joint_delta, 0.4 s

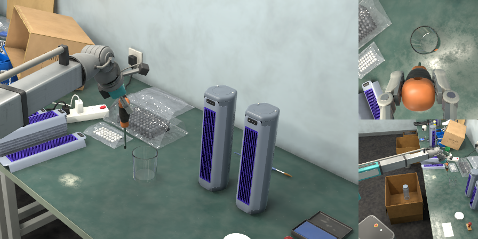R joints 28 191 181 -9 -59 -130, 882 -465 285, 39 -35 -85, -90 -31 -29, 31. Torso joints 701. Camera -524 -591 990, 88 -1 -47, 1 -100 4

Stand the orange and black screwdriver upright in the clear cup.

R563513513678553393491
